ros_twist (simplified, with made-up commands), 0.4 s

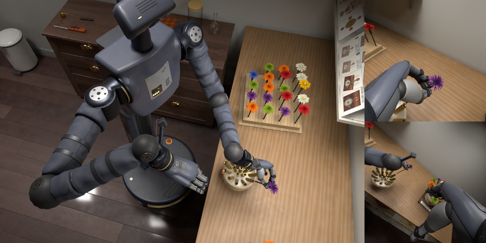R 442 -220 1240, 0 -1 -100, 87 49 0, 96, tips 15 -12 123, 21 106 124, 4 106 125, -13 107 122, -28 104 102. L 656 46 999, 64 -28 -72, -31 -95 9, 3, tips 15 -37 124, 23 -55 125, 6 -55 125, -10 -43 56, -22 -42 51. Base. Camera 650 -461 2076, -36 40 -84, 75 66 -1

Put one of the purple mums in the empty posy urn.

right_twist: {linear: {x: 0.000, y: 0.000, z: 0.000}, angular: {x: 0.00, y: 0.00, z: 0.00}}
right_gripper: {position: 0.096}
right_thumb: {thumb_x: 0.000, thumb_y: 0.000, thumb_z: 0.000}
right_index: {index_x: 0.000, index_y: 0.000, index_z: 0.000}
right_middle: {middle_x: 0.000, middle_y: 0.000, middle_z: 0.000}
right_ring: {ring_x: 0.000, ring_y: 0.000, ring_z: 0.000}
right_little: {little_x: 0.000, little_y: 0.000, little_z: 0.000}
left_twist: {linear: {x: -0.011, y: 0.002, z: -0.020}, angular: {x: -0.03, y: 0.01, z: 0.02}}
left_gripper: {position: 0.000}
left_thumb: {thumb_x: 0.000, thumb_y: 0.000, thumb_z: 0.000}
left_index: {index_x: 0.000, index_y: 0.000, index_z: 0.000}
left_middle: {middle_x: 0.000, middle_y: 0.000, middle_z: 0.000}
left_ring: {ring_x: 0.000, ring_y: 0.000, ring_z: 0.000}
left_little: {little_x: 0.000, little_y: 0.000, little_z: 0.000}
cmd_vel: {linear: {x: 0.000, y: 0.000}, angular: {z: 0.000}}
